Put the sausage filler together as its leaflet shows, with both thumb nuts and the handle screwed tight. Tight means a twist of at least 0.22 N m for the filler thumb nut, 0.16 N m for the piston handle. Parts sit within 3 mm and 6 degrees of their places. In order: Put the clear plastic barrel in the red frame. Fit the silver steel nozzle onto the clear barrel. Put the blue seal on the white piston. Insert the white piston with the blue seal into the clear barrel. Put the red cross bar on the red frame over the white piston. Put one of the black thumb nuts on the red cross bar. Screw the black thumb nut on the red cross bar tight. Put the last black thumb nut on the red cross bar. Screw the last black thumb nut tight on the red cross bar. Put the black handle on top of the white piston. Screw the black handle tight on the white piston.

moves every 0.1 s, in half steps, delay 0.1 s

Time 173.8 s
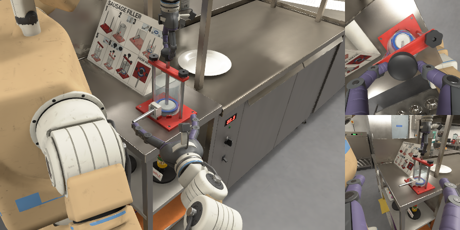C538 R499624401469507595595503531126t500426646i500574647e497633286 L500629502500600500526500404044t500531646i500470646e445545499

hold
L491498498500486500500
L491496498498474499500
L491496498498472499500
L493498499500476500500
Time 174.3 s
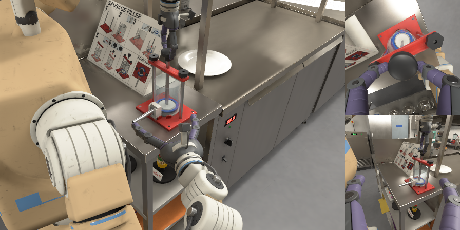C538 R499625401469507595595503531126t500426646i500574647e497633286 L499629502500600500537500407044t500531646i500470646e444545499

L494498498500486500500
hold
hold
L497498500500500500500
hold
L496498499
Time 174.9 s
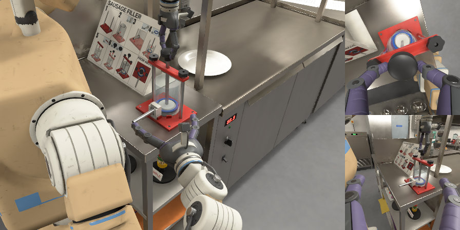C538 R499624401469507595595503531126t500426646i500574647e497633286 L499629502500600500544500410044t500531646i500470646e444546500

hold
L497498500500500500500
hold
hold
hold
Lt500478493i500531489
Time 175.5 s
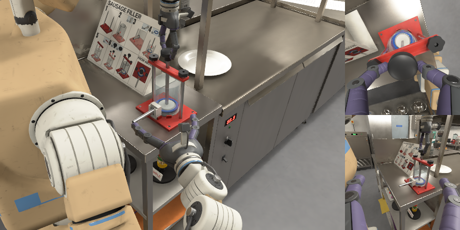C538 R499624401469507595595503531126t500426646i500574647e497633286 L499629502500600500544500410044t500531646i500470646e445546500

L496498499499498502500t500489497i500516496
L494498498t500501500i500500501
Lt500502500i500498500
L494494498500498497500t500504500i500496500
L494478498t500511500i500489500
L494462492500500497500t500524500i500476499
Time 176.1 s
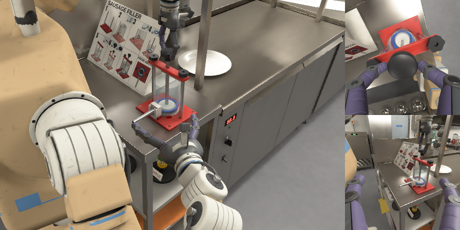C538 R499625401469507595595503531126t500426646i500574647e497633286 L499628502500600500545500411050t500534646i500467647e444546500

L494456464502500489500t500523500i500476500
L491460431503500479500t500515500i500484500
L487472405504500471500t500505500
L487488389501500469500
L489502385499500470500
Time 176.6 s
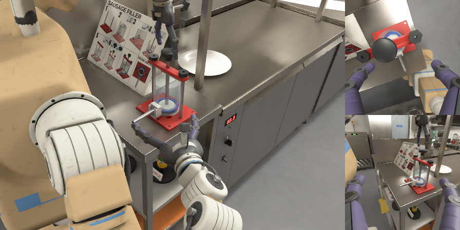C538 R499624401469507595595503531126t500426646i500574647e497633286 L498619489514599503545496411099t500559646i500443647e436540502

L490508389497502476500
L491510400497502485500e523490473
L493510420498500490500e527490468
L494508442497500495500e525494474
L496504465497500497500
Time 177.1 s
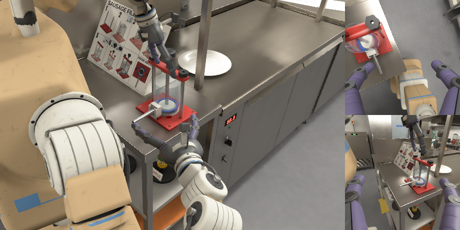C538 R499625401469507595595503531126t500426646i500574647e498633286 L497621461533594503543488411100t500559646i500442647e439538498

L495502485
L495500496
hold
hold
hold
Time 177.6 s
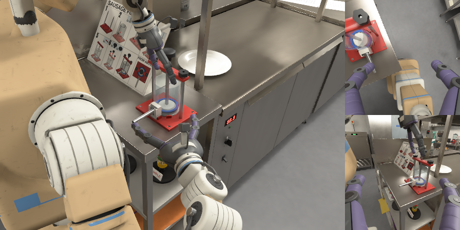C538 R499624401469507595595503531126t500426646i500574647e498633286 L497622457534594502543486411100t500559646i500442647e441538495

hold
hold
hold
hold
hold
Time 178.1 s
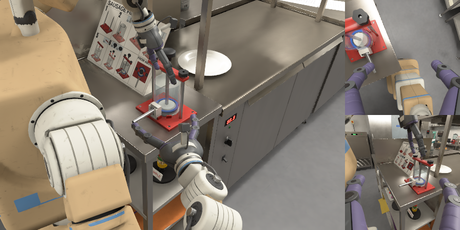C538 R499625401469507595595503531126t500426646i500574647e498633286 L497622457534594502543486411100t500559646i500442647e441538496

hold
hold
hold
hold
hold
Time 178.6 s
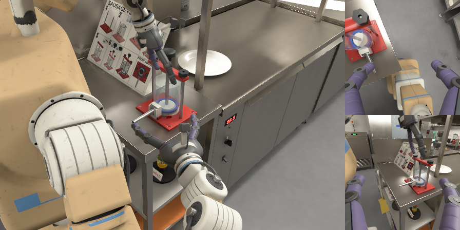C538 R499625401469507595595503531126t500426646i500574647e498633286 L497622457534594502543486411100t500559646i500442647e441538496

done
